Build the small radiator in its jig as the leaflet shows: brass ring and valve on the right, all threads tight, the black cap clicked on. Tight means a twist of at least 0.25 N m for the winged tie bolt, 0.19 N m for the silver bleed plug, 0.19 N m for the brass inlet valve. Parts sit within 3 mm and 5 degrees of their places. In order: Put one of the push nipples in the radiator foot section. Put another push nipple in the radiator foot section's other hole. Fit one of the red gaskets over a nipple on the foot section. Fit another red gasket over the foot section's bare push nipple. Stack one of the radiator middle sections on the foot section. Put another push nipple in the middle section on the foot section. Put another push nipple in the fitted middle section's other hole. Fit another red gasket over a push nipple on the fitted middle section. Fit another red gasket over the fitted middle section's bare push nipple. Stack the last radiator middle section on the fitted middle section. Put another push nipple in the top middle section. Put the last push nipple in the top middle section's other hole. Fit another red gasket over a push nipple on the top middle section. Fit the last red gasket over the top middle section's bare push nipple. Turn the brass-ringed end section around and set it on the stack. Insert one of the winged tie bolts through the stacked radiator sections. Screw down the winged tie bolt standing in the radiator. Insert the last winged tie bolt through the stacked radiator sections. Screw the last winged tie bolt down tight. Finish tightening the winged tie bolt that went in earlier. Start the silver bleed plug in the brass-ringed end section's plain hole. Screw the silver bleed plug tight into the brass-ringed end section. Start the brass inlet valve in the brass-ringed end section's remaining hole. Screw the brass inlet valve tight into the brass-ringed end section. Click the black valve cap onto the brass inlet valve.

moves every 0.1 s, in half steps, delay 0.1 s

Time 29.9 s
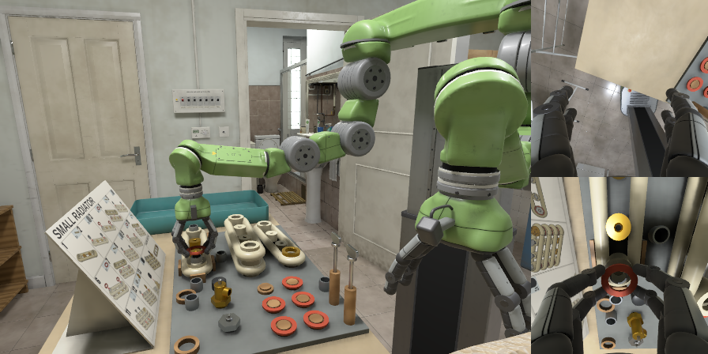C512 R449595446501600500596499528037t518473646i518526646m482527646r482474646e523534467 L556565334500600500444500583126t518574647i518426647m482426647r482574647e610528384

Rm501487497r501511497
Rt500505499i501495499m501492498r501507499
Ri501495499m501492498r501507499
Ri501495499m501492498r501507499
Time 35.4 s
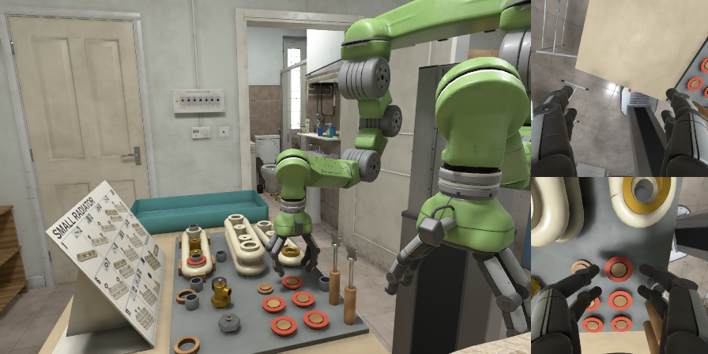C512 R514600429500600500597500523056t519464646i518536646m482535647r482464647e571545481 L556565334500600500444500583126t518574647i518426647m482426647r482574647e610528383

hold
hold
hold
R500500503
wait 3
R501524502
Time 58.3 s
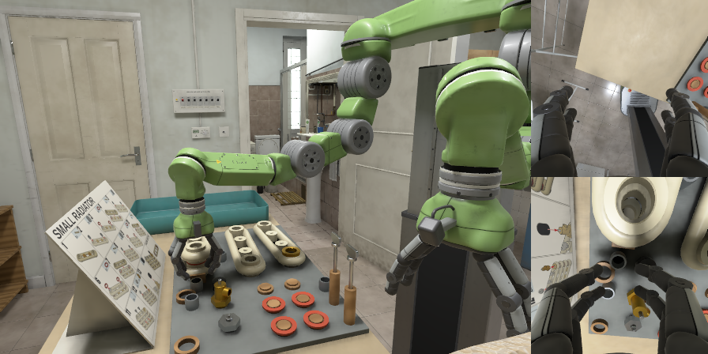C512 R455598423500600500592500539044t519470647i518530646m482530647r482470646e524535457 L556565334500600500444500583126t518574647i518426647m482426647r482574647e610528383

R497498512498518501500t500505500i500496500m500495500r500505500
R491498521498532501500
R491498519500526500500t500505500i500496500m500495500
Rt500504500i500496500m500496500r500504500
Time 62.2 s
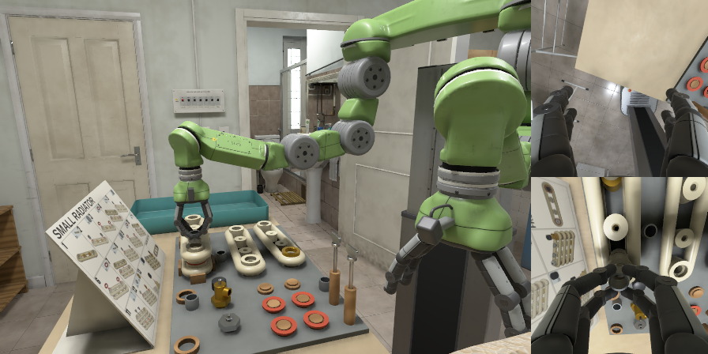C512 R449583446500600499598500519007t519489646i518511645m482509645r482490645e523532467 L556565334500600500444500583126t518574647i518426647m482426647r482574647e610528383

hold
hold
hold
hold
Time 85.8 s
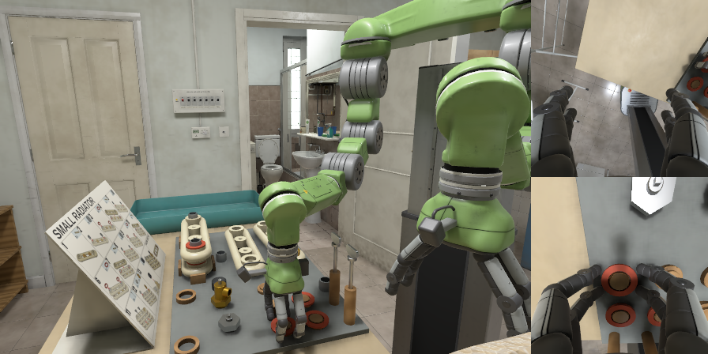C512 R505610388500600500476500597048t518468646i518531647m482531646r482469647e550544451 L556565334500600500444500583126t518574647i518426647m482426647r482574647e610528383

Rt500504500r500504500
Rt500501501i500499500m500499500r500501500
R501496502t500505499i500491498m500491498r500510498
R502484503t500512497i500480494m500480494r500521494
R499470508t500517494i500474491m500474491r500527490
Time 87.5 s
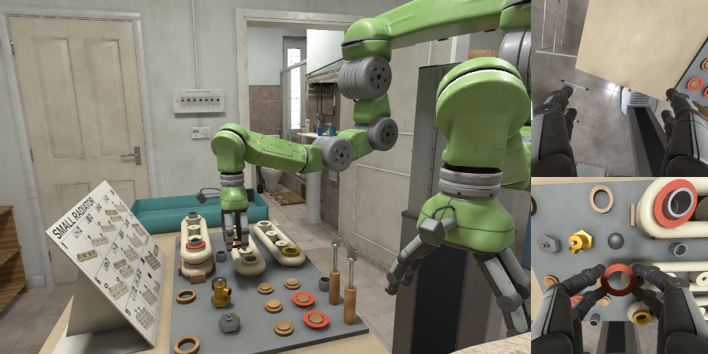C512 R474583440500600499476501597036t519473646i518526646m482526646r482473646e543532470 L556565334500600500444500583126t518574647i518426647m482426647r482574647e610528383

R432476615
R432478615
R434482614
R435486615
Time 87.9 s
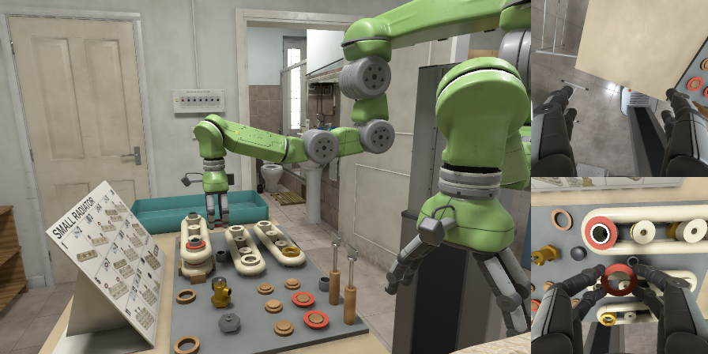C512 R461579460500600499476501597036t519473646i518526646m482526646r482473646e536529474 L556565334500600500444500583126t518574647i518426647m482426647r482574647e610528383

R433492617
R432500615
R433510612
R438520609
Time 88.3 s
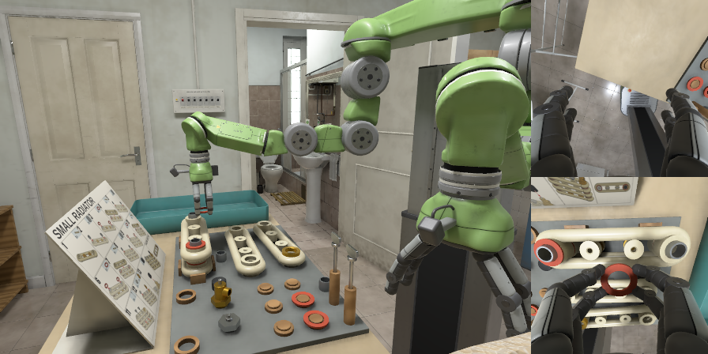C512 R447578484501600499476501597036t519473646i518526646m482526646r482473646e523524482 L556565334500600500444500583126t518574647i518426647m482426647r482574647e610528383

R448528592
R461530570
R480518537
R495506511
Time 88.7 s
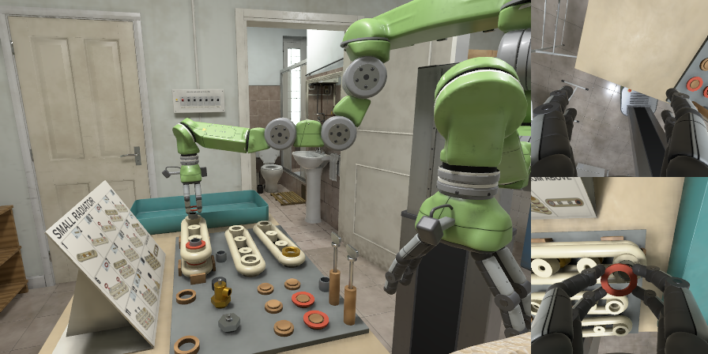C512 R435584504501600499476501597036t519473646i518526646m482526646r482473646e510520492 L556565335500600500444500583126t518574647i518426647m482426647r482574647e610528383

Rt499504499i501491497m501491498r501511497
Rt499503499i501493498m501493498r501509498
R502496499i501493498m501493498r501509498
Rt500505499i501490497m501491497r501512497
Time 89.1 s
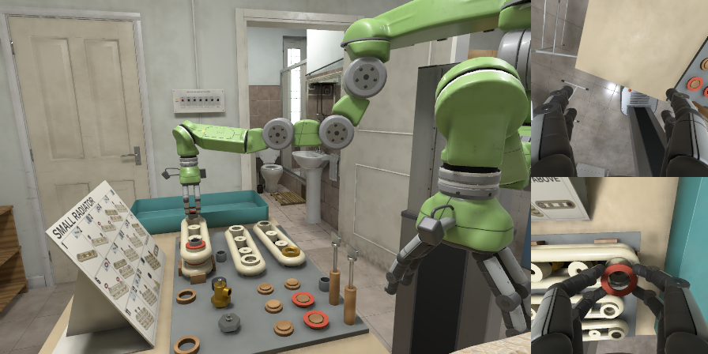C512 R435584505500600500476500597037t519473646i518526646m482526646r482473646e511521491 L556565334500600500444500583126t518574647i518426647m482426647r482574647e610528383

Rt500509498i501485496m501485496r501517496
Rt500510498i501483495m501484496r501519495
Ri501484495m501484495
Rt499506499i501488497m501489497r501514496
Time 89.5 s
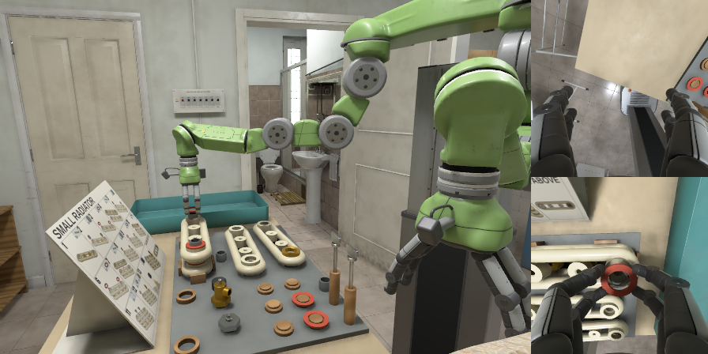C512 R434584505500600500476500597036t519474646i518525646m482525646r482473646e511521491 L556565335500600500444500583126t518574647i518426647m482426647r482574647e610528383

Rt499503499i501492498m501493498r501509497
Rt499502500i501494499m501494499r501508498
Ri501494499m501495499r501508498
Rt500503499i501494499m501494499r501509498
Ri501494498m501494499r501509498
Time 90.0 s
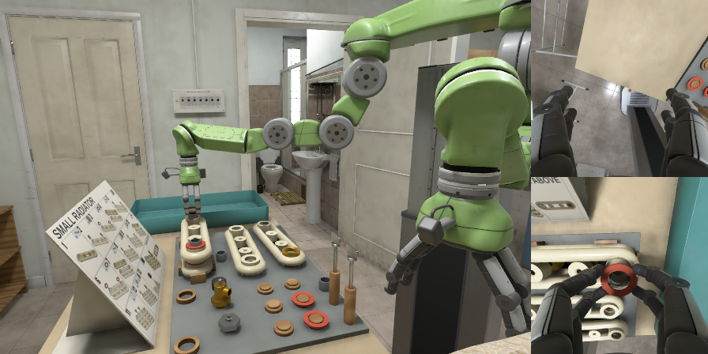C512 R434584505500600500476500597038t519472646i518526646m482526646r482473646e511521491 L556565334500600500444500583126t518574647i518426647m482426647r482574647e610528383

R504498499i501494498m501494499r501508498
hold
Rt499504499i501491498m501492498r501511498
Rt499506499i501489497m501489497r501513497
Rt499508498i501487496m501487496r501515496
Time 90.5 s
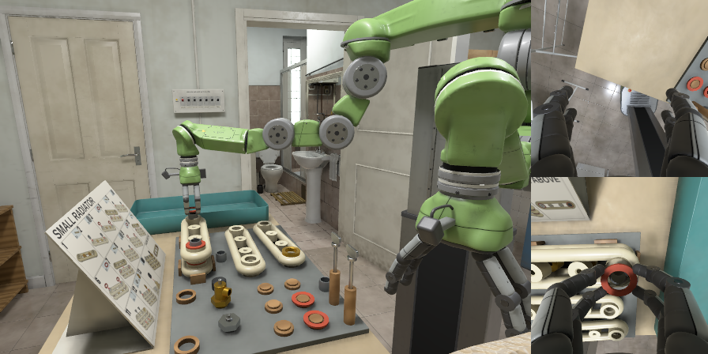C512 R434584505500600500476500597037t519473646i518526646m482526646r482473646e511521491 L556565334500600500444500583126t518574647i518426647m482426647r482574647e610528383

Ri501486496m501487496r501515496
R503510498t500504499i501492498m501493498r501509497
R503524498i501493499m501494499r501509498
R503528498t500503499i501493499m501494499r501509498
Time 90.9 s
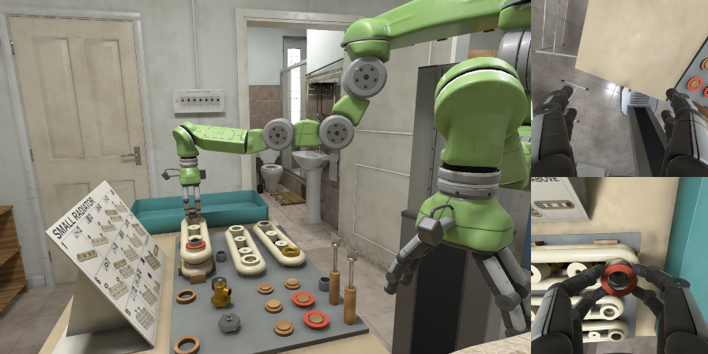C512 R434586504500600500476500597037t519473646i518526646m482526646r482473646e511521491 L556565334500600500444500583126t518574647i518426647m482426647r482574647e610528383

R502522499t499504499i501492498m501492498r501510497
R504512499i501492498m501493498r501509498
Ri501491498m501492498r501510498
Rt500505499i501489497m501490497r501512497
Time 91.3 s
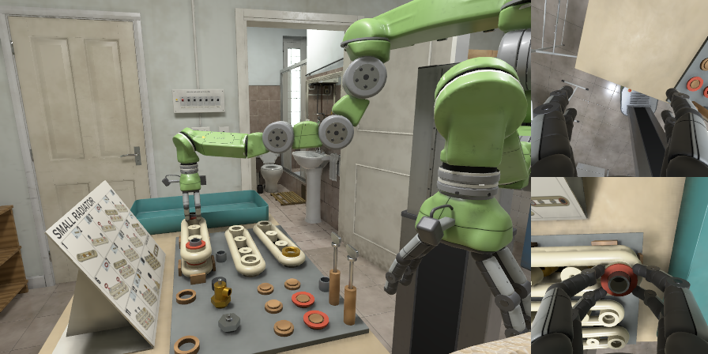C512 R434590504500600500476500597037t518473646i518526646m482526646r482473646e511523491 L556565334500600500444500583126t518574647i518426647m482426647r482574647e610528383

Rt500507498i501488496m501488496r501514496
Rt500505498i501490497m501491497r501511497
R502500499t500502500i500497500m500497500r500504500
Rt500499500i500501500m500501500r500499500
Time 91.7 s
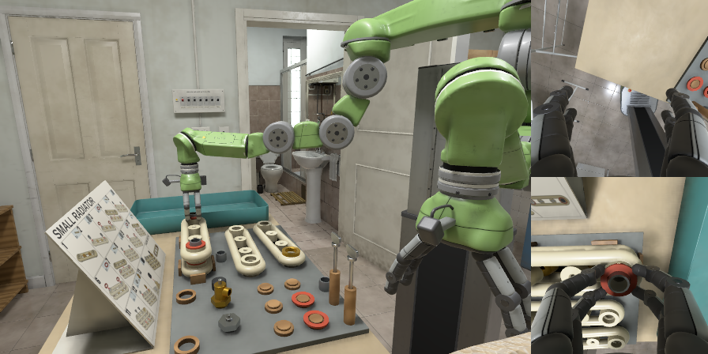C512 R435590504500600500476500597037t519473646i518525646m482525645r482473646e511524491 L556565334500600500444500583126t518574647i518426647m482426647r482574647e610528383

Rt500499500i500502500m500502500r500499500
Rt499498500i500502500m500503500r500498500
Rt499497500i500503500m500503500r500498500
Rt500494500i500507500m500506500r500494500
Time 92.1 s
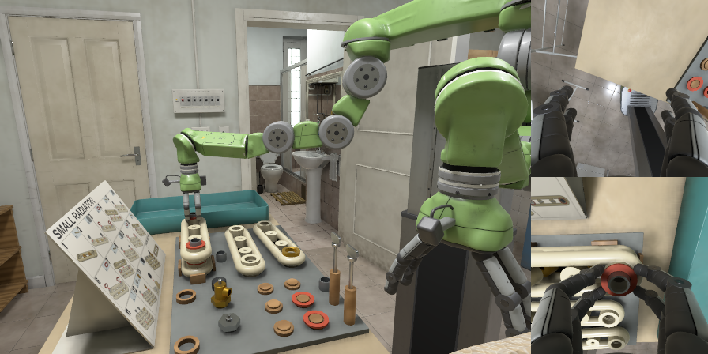C512 R434590504500600500476500597042t518471646i518528646m482528646r482471647e511524491 L556565334500600500444500583126t518574647i518426647m482426647r482574647e610528383

Rt500494501m500506501
Rt500497501
Rt500499500
hold
R504494499t500498500i500503501m500503500r500497500
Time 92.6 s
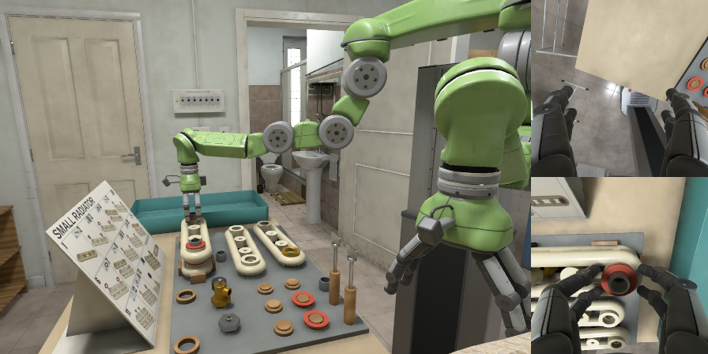C512 R434590504500600500476500597053t518465647i518534646m482534647r482465646e511524491 L556565334500600500444500583126t518574647i518426647m482426647r482574647e610528383

R508474497502508499500t500492500i500509501m500509500r500492500
R517452493502520499500t500487500i500514500m500514500r500487500
R544454476500546500500t500484500i500517500m500517500r500483500
R574472459500570500500t500488500
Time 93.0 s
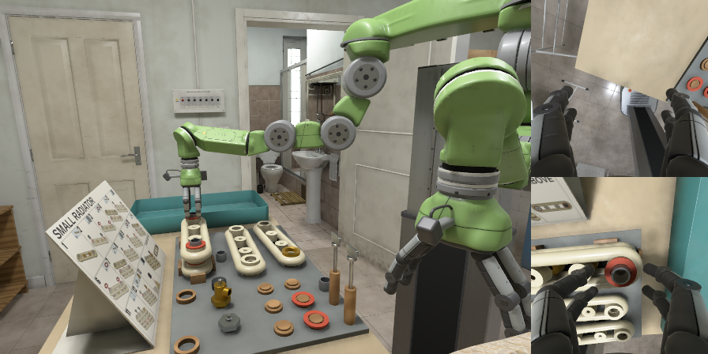C512 R436584503500600500486500599074t518455647i518545647m482545647r482456647e512523491 L556565334500600500444500583126t518574647i518426647m482426647r482574647e610528383

R591492452499586498500
R593504451499592498500
R588518452500594497500
R586524451500594497500
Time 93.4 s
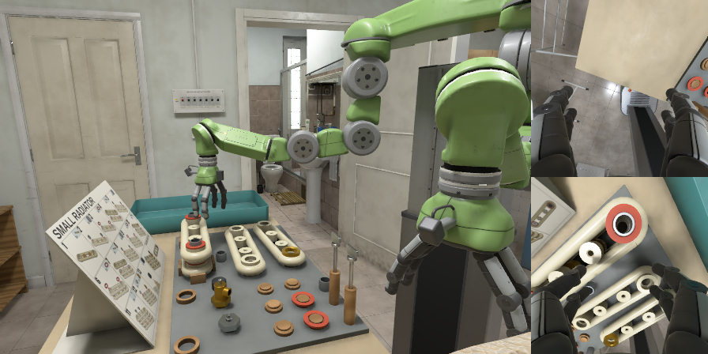C512 R454583494499600500545501589092t518446647i518554647m482554647r482446647e528531486 L556565334500600500444500583126t518574647i518426647m482426647r482574647e610528383

R588534452499596498500
R590542450498592497500
R582546456498576497500
R568546464500556497500
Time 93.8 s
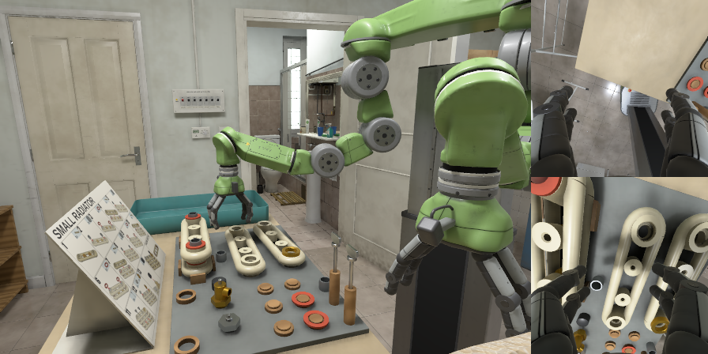C512 R471590484499600500590501543093t518446647i518554647m482554647r482446647e546541482 L556565334500600500444500583126t518574647i518426647m482426647r482574647e610528383

R542530480500530497500
R517512493499512498500
hold
hold
